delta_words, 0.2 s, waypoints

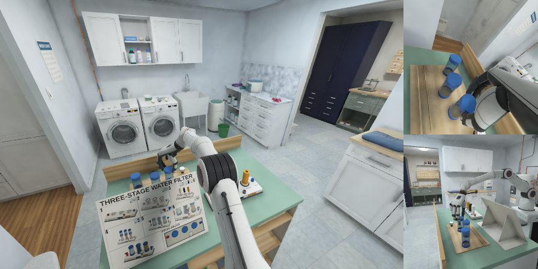R -208 658 756, -1 100 0, -91 -1 41, 49, tips 21 30 177, 34 101 178, 9 100 178, -14 57 87, -30 57 78. Base. Camera 1644, 0 48 88, 100 0 0

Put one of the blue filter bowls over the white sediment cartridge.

R up 1 close 15t501518496i499491498m500491497r500501496l500501497 B500500500
